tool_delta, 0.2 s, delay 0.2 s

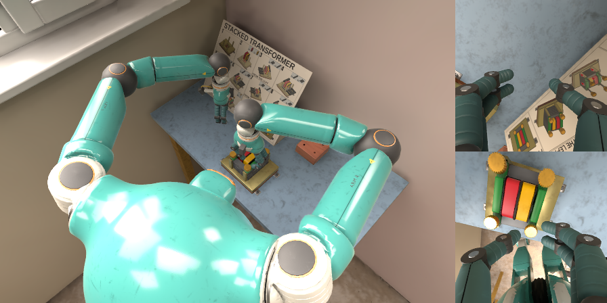R 24 777 466, 2 100 4, 87 0 -50, 28, tips 0 -23 146, 12 22 147, -12 22 147. L -61 840 709, 0 100 0, 20 1 98, 49, tips 0 34 146, 12 -32 147, -12 -32 147. Base. Camera 916, -5 84 54, 100 6 0

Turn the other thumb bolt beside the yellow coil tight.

R513505499503499438501t500500500i500500500m500500500 L500500500500500500500t500500500i500500500m500499500
